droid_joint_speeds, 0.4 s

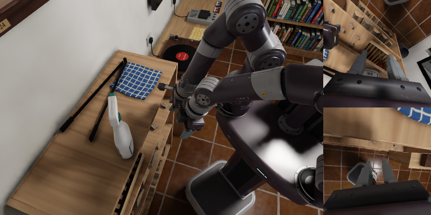R joints 33 -10 38 137 89 -13 88, 233 -362 298, 9 -33 -94, -54 -81 23, 28. L joints -59 23 5 99 -6 41 42, 307 -195 404, 18 -16 -97, 37 93 -9, 52. Torso joints 858. Camera 553 68 1032, -30 -50 -82, -85 53 -1

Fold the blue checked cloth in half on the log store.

[1.16, -0.20, -0.15, -0.08, -0.23, 0.51, -0.32, 0.70, -0.22, 0.46, 0.03, -0.61, -0.22, -0.20, -0.12, 0.64, 0.000]
